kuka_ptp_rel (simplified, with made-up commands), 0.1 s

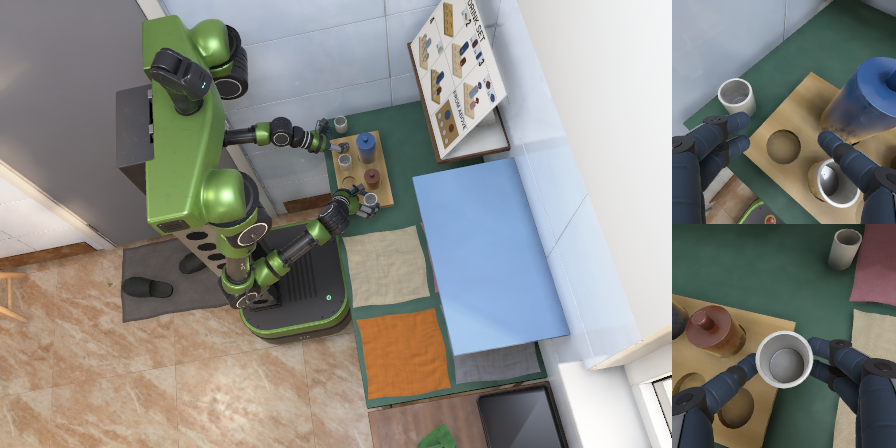R joints -24 -25 126 42 -64 73, 395 -14 96, 63 22 -74, 34 -94 0, 39, tips 0 -28 145, 12 28 146, -12 28 146. L joints -4 -49 135 19 -31 100, 328 247 98, 58 40 -71, 56 -83 0, 61, tips 0 40 145, 12 -39 146, -12 -38 146. Torso joints 609. Base. Camera 382 -832 1825, -6 40 -91, 98 -16 -13

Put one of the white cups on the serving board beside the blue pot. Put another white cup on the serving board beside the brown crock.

R: PTP_REL {A1 -2.61, A2 0.09, A3 -0.01, A4 0.15, A5 0.01, A6 0.25}
R: GRIP(23.7)
L: PTP_REL {A1 0.12, A2 0.72, A3 -0.57, A4 -5.13, A5 -0.24, A6 6.20}
L: GRIP(62.6)
